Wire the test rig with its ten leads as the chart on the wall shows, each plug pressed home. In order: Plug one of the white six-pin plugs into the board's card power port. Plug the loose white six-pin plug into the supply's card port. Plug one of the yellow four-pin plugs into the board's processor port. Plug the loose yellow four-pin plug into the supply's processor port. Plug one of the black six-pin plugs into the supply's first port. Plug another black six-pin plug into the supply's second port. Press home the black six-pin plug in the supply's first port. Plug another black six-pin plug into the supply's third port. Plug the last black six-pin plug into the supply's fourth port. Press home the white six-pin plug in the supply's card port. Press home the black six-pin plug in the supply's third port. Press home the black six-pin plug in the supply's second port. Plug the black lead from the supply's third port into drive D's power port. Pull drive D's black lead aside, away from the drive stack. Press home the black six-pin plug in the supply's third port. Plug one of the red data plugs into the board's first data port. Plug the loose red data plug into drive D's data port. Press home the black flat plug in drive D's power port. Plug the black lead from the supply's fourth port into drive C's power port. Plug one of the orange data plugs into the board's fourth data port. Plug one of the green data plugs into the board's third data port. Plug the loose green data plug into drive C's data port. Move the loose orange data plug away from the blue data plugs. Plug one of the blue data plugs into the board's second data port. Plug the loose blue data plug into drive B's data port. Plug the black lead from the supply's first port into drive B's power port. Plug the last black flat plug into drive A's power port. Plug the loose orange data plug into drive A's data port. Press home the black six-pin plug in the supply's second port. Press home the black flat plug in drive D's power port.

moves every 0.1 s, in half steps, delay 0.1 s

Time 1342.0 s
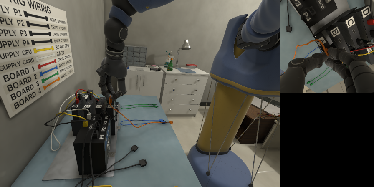C524 R470560381490598519415482549000t500491675i515510678m485504676e579443331

hold
hold
hold
hold
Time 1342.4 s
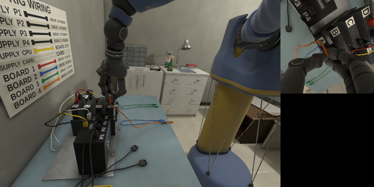C524 R470560381490598519415482549000t500491675i515510678m485504676e580443331

R501494504t500510496i500490496m500495498
R501486504t500510495m500494498
R504474504t500511495
R508462503500502500500i500489496
